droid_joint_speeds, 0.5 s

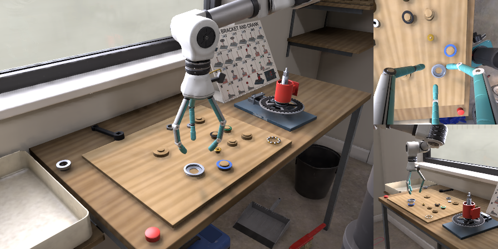R joints 60 60 -82 108 -110 78 108, 413 -241 87, 0 0 -100, -52 85 0, 67, tips 0 -40 199, 35 19 199, -35 20 200. Torso joints 502. Base. Camera 168 462 532, 32 -83 -46, -93 -36 0

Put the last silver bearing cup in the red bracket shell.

[-0.05, -0.06, -0.02, -0.06, -0.05, -0.03, 0.00, 0.61, 0.000, 0.000, 0.000, 0.000, 0.000, 0.000, 0.000, 0.000, 0.000, 0.000, 0.000, 0.000, 0.000]
